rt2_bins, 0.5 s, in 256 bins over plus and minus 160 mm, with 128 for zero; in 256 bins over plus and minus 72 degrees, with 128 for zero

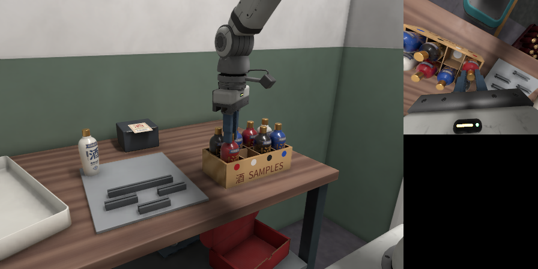R 524 22 126, 1 0 -100, -51 86 0, 20. Base. Camera -11 407 363, 82 -46 -33, -49 -87 0

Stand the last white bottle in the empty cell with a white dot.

0 128 128 128 128 128 128 163 128 128 128
